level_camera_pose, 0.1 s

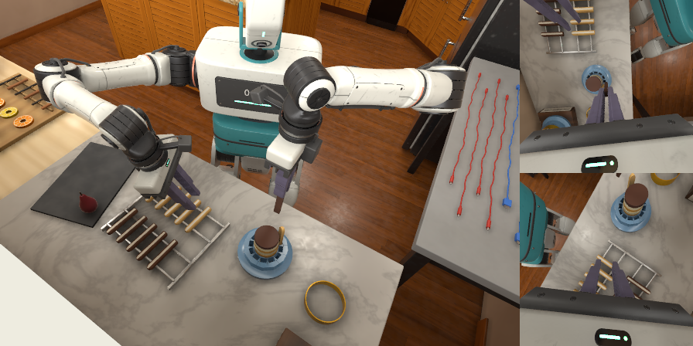R -134 613 415, 32 94 9, -16 14 -98, 27. L 72 517 383, -5 100 1, 50 2 87, 9. Base. Camera 1618, 4 77 63, 100 -5 0
R466653354532594509484514402027 L518629346495600501550502587009 B500500500

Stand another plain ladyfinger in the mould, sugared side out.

R466655353525596512522506403027 L520635344499600500563500578007
